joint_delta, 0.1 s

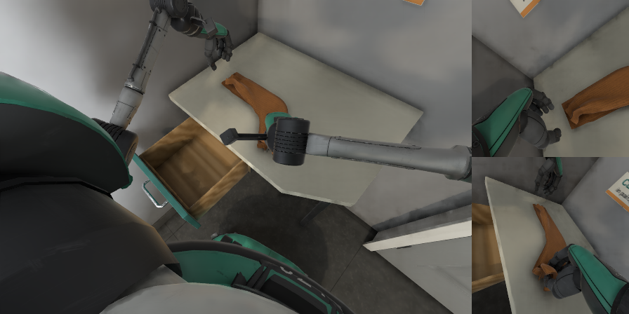R joints 84 12 -105 107 -150 71 -93, 403 130 799, 5 3 -100, 91 41 6, 6, tips 16 41 121, 21 60 124, 4 62 124, -12 61 122, -28 64 110. L joints 29 34 5 91 41 -79 -14, 572 385 852, 0 0 -100, -98 20 0, 40, tips 15 -19 124, 21 -74 125, 4 -75 125, -12 -75 121, -28 -77 110. Torso joints 230. Base. Camera 121 37 1262, 39 29 -88, 50 -87 -7

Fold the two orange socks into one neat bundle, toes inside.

R521503519510530511487494t500505499i500495499m500497500r500498500l501499500 L500500500500500500500499t500500500i500500500m500500500r500500500l500500500 B500500500
